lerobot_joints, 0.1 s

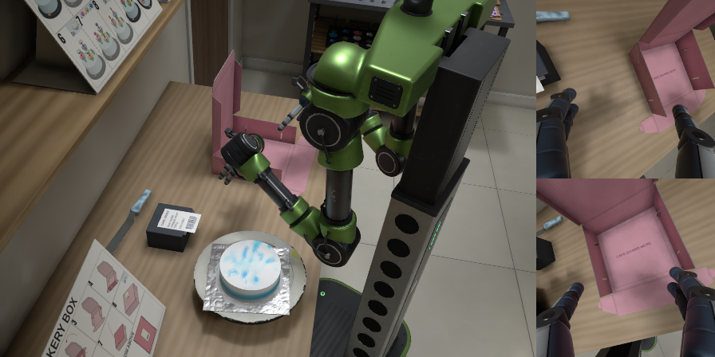R joints 18 -13 139 65 -108 91, 403 -167 201, 42 28 -87, 12 -96 -25, 117, tips 0 -68 147, 12 67 147, -12 66 148. L joints 4 -15 141 59 -98 96, 403 109 202, 42 -27 -86, -12 -96 25, 126, tips 0 75 146, 12 -74 146, -12 -73 147. Torso joints 638. Base. Camera -281 1068 1221, 38 -63 -68, -83 -56 5
{"right_j1.pos": 17.6, "right_j2.pos": -13.4, "right_j3.pos": 139.4, "right_j4.pos": 65.5, "right_j5.pos": -108.1, "right_j6.pos": 91.4, "right_grip.pos": 93, "right_thumb_x.pos": 0.0, "right_thumb_y.pos": -67.9, "right_thumb_z.pos": 146.5, "right_index_x.pos": 11.5, "right_index_y.pos": 67.3, "right_index_z.pos": 147.5, "right_middle_x.pos": -11.5, "right_middle_y.pos": 65.9, "right_middle_z.pos": 147.8, "left_j1.pos": 4.4, "left_j2.pos": -15.4, "left_j3.pos": 141.1, "left_j4.pos": 58.6, "left_j5.pos": -98.5, "left_j6.pos": 96.1, "left_grip.pos": 100, "left_thumb_x.pos": 0.0, "left_thumb_y.pos": 74.9, "left_thumb_z.pos": 145.8, "left_index_x.pos": 11.5, "left_index_y.pos": -74.1, "left_index_z.pos": 146.5, "left_middle_x.pos": -11.5, "left_middle_y.pos": -73.3, "left_middle_z.pos": 146.6, "t1.pos": 637.9, "forward.pos": 0.0, "left.pos": 0.0, "turn_left.pos": 0.0}

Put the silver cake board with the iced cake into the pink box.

{"right_j1.pos": 17.6, "right_j2.pos": -13.4, "right_j3.pos": 139.4, "right_j4.pos": 65.4, "right_j5.pos": -108.1, "right_j6.pos": 91.4, "right_grip.pos": 100, "right_thumb_x.pos": 0.0, "right_thumb_y.pos": -74.2, "right_thumb_z.pos": 145.9, "right_index_x.pos": 11.5, "right_index_y.pos": 74.3, "right_index_z.pos": 146.5, "right_middle_x.pos": -11.5, "right_middle_y.pos": 73.4, "right_middle_z.pos": 146.6, "left_j1.pos": 4.4, "left_j2.pos": -15.4, "left_j3.pos": 141.1, "left_j4.pos": 58.6, "left_j5.pos": -98.5, "left_j6.pos": 96.1, "left_grip.pos": 100, "left_thumb_x.pos": 0.0, "left_thumb_y.pos": 75.6, "left_thumb_z.pos": 145.6, "left_index_x.pos": 11.5, "left_index_y.pos": -74.2, "left_index_z.pos": 146.4, "left_middle_x.pos": -11.5, "left_middle_y.pos": -73.4, "left_middle_z.pos": 147.1, "t1.pos": 637.9, "forward.pos": 0.0, "left.pos": 0.0, "turn_left.pos": 0.0}
